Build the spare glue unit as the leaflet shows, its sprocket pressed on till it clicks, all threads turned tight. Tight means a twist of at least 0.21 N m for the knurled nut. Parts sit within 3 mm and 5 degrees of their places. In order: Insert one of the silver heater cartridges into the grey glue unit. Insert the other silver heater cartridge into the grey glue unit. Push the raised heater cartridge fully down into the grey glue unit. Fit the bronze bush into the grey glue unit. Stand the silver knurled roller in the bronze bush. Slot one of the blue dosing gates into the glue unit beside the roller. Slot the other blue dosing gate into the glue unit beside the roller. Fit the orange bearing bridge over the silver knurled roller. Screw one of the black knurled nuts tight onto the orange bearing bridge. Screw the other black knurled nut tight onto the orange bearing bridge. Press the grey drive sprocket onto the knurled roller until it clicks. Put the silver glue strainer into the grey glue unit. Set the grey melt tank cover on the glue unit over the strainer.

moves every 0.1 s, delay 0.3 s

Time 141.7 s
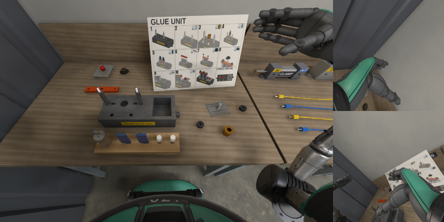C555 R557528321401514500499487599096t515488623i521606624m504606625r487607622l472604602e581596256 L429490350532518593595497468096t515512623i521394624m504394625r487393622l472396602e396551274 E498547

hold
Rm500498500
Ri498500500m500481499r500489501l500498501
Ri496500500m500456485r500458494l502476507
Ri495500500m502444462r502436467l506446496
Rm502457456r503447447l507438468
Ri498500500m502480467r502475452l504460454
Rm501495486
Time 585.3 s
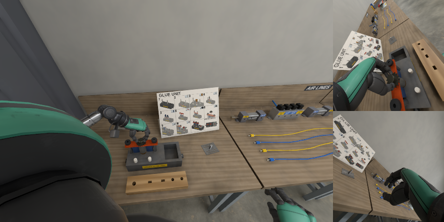C540 R587621282529571565510431571019t515530624i524564625m506564625r490540566l478539559e613561173 L469624344499600498407499464022t514475625i524438625m507438625r490457556l479458551e396574271 E534540

Li500494500r500503505l500501503
L500498500t501499500m499499500r500502506l500501502
L500492500r499500503l500500502
L500485500r500499503
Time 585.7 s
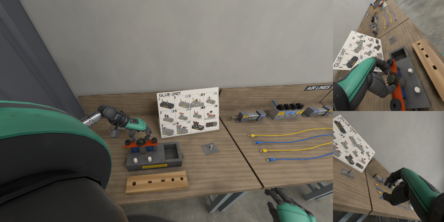C540 R587621282529571565510431571019t515530624i524564625m506564625r490540566l478539559e613561172 L469624344499600498407499464038t514481624i524427625m507428625r490458559l479461555e396574271 E534540

L500481499502500500500r500500502l500500502
L500479499505500499500
L500483499507500499500l501500502
L500488498508500499500
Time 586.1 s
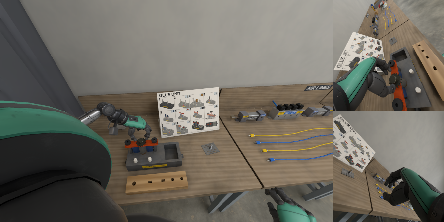C540 R587621282529571565510431571019t515530624i524564625m506564625r490540566l478539559e613561172 L469620344499600499407499464038t515480624i524427625m506427625r490459564l478461557e396574271 E534540

L500492499507500499500
L499495499505500499500l500500501
L499498500503500500500
hold
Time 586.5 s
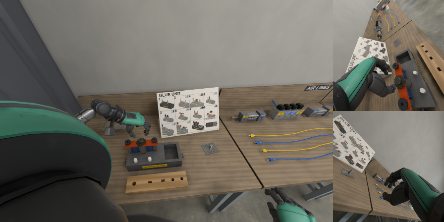C540 R587621282529571565510431571019t515530624i524564625m506564625r490540566l478539559e613561172 L469613344501600509407504464038t515480624i524427625m506427625r490459566l479461559e396575267 E534540

hold
hold
Lt500503501i499496501m500504498
Lt500513502i497485502m499517487
Lt500524501i495474501m499528467
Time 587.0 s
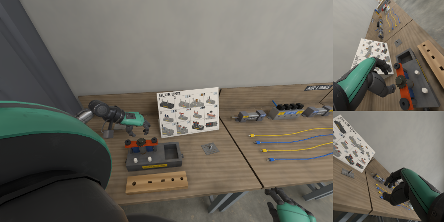C540 R587621282529571565510431571019t515530624i524564625m506564625r490540566l478539559e613561172 L468613344501599513407505464038t515480624i524427625m506427625r490459566l479461560e396575264 E534540

Lt500528498i494473498m500524458
Lt500521497i494483496m501512464
hold
Lm501500492
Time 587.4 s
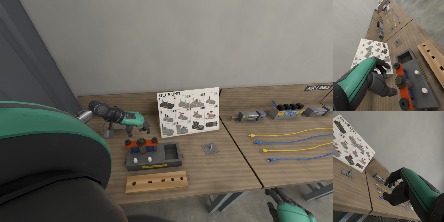C540 R587621282529571565510431571019t515530624i524564625m506564625r490540566l478539559e613561172 L468613344501599513407505464054t515497626i520406627m505451603r490459566l479461560e396575264 E534540

hold
Lm500500499
hold
hold
hold
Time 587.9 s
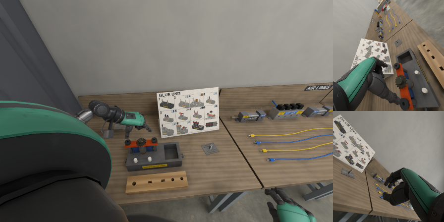C540 R587621282529571565510431571019t515530624i524564625m506564625r490540566l478539559e613561172 L468613344501599513407505464070t515512623i515399625m506457575r490459566l479461560e396575264 E534540

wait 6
L510498501503501498500t500490501i500503500
L521497502507502496500t500485501i500509500
L531496503511503494500t500484501i500510500
L539494503513504493500t500487500
L544493504514505493500t500486500i500507499
L546494505514506492500t500486500i500511499
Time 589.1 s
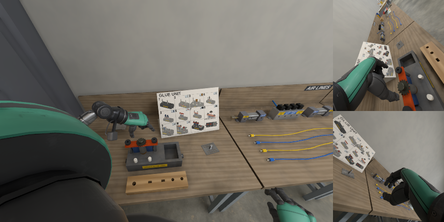C540 R587621282529571565510431571019t515530624i524564625m506564625r490540566l478539559e614561172 L475612345505598520406511466055t515501624i515406627m506457575r490459566l479461560e397576265 E534540

L548495505512506492500t500487500i500511500
L549495506510505494500t500490500i500512500
L550496507506505495500t500492500i499512500
L551498507503506496500t500496499i500507499m500500499l500500499
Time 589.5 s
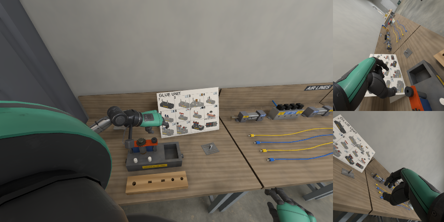C540 R587621282529571565510431571019t515530624i524564625m506564625r490540566l478539559e613561172 L494609348517591538406527478033t515485624i516417625m506457575r490459566l479461560e401581270 E534540

L551501508500506498500t500502500i500501500m500500499l501500500e536518533
L551504508497506499500t500499500i500502500m500499500e542518532
L549509508495506501500t501491498i501510498m500500499r500500499l500500499e544515529
L545515508493505503500t500500501i500501500m500500501r500500501l500500501
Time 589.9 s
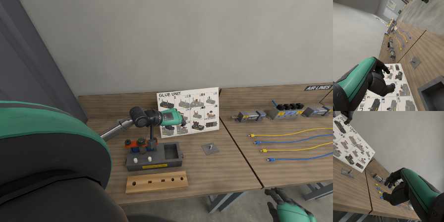C540 R587621282529571565510431571019t515530624i524564625m506564625r490540566l478539559e613561172 L516608351525587543407533488018t515476624i515429625m506457574r490459566l479461559e410588283 E534540

L542523507492504505500t500496500i500504500r500501500l499500500
L540530506491504506500t501487497i501512497m500500498r500500498l500500499
L538535506490504508500t500496499i500503499m500500499r499500500l501500500
L536539507489503510500t499504501i499495501m500500501r500500501l501500500
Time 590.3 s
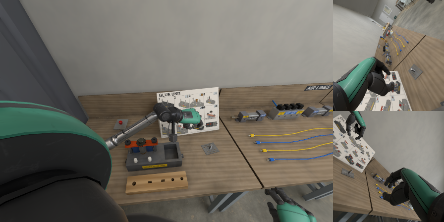C540 R587620282529571565510431571019t515530624i524564625m506564625r490540566l478539559e613561172 L537613355526591533405530492014t515474624i516433624m506457574r490459566l479461559e429594296 E534540

L535541507489503510500t499510502m500500502l500500501
L535541507489503510500
L532538506490503509500
L529534505491503508500
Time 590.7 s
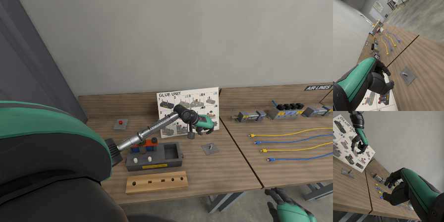C540 R587620282529571565510431571019t515530624i524564625m506564625r490540566l478539559e613561172 L553629357515597518402516494011t515471624i515434625m506457574r490460566l479461559e449595304 E534540

L522526503493502506500
L515518501496501504500
L507509500498501502500
hold
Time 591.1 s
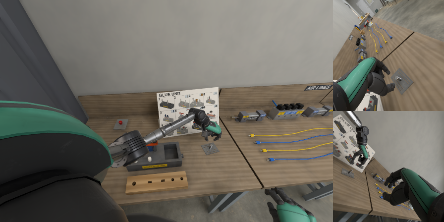C540 R587621282529571565510431571019t515530624i524564625m506564625r490540566l478539559e613561172 L566645359503600503400503497016t515475624i515431625m506456574r490460566l478461560e471590309 E534540

hold
hold
hold
hold
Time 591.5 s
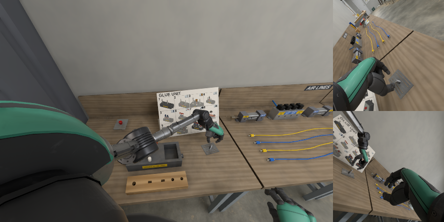C540 R587621282529571565510431571019t515530624i524564625m506564625r490540566l478539559e613561172 L568648359500600500400500498017t515475624i515431625m506456574r490460566l478461560e480587310 E534540

hold
L500507501500499500500
L499514501
L499516500500499500500
L500515500
L500513500
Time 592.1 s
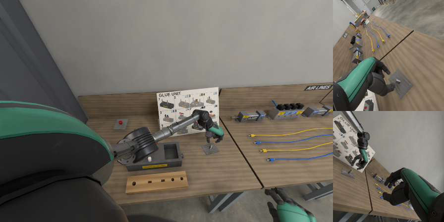C540 R587621282529571565510431571019t515530624i524564625m506564625r490540566l478539559e613561172 L568650360500600500400500497017t515475624i515431625m506456574r490460566l478461560e480587310 E534540

L500511500
hold
L500502500
hold
